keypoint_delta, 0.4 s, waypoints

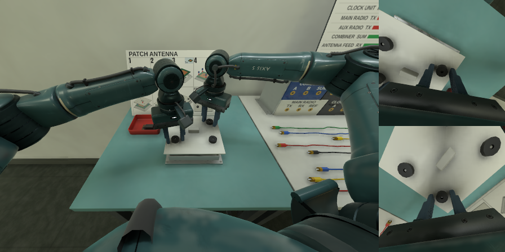R 79 315 381, 0 100 0, -81 0 59, 38. L -48 315 289, 0 100 0, -97 0 -26, 38. Base. Head -16 42. Camera 1193, 0 67 74, 100 0 0

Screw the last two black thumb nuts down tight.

R500500500509499551491499449 L500499499534501462465501539 B500500500 E501500
